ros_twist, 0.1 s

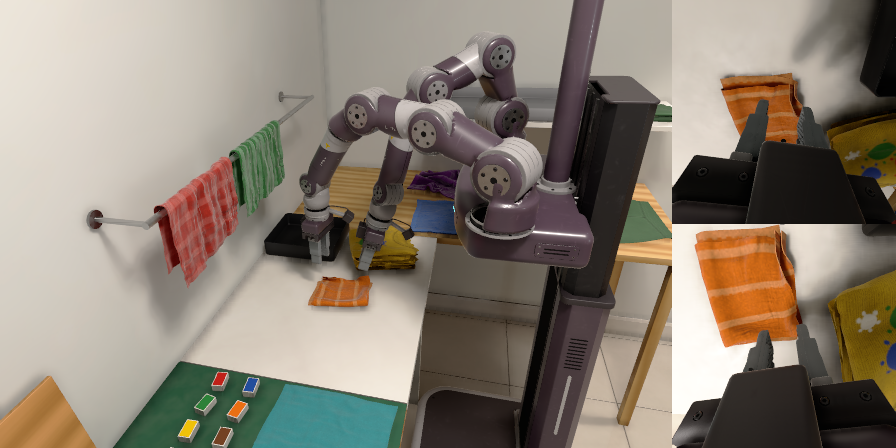R 387 -26 842, 29 5 -96, 16 -99 -1, 29. L 508 -5 862, 0 0 -100, -19 -98 0, 35. Base. Camera 128 1053 1565, 26 -84 -48, -96 -27 -5

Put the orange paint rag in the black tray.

right_twist: {linear: {x: 0.020, y: 0.055, z: 0.015}, angular: {x: -0.01, y: 0.00, z: -0.09}}
right_gripper: {position: 0.030}
left_twist: {linear: {x: 0.017, y: 0.083, z: 0.089}, angular: {x: -0.01, y: -0.03, z: -0.39}}
left_gripper: {position: 0.036}
cmd_vel: {linear: {x: 0.000, y: 0.000}, angular: {z: 0.00}}
